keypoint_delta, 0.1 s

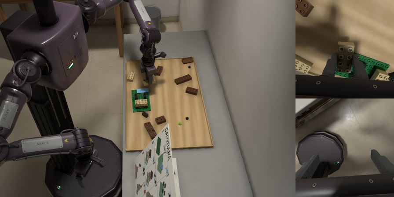R -279 1218 701, 0 100 0, -37 0 -93, 110. L -24 1204 1258, 0 100 0, 35 0 -94, 31. Base. Camera 1286, -2 73 68, 100 3 0

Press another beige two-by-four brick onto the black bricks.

R500500500 L473499463486499529513499473 B500500500
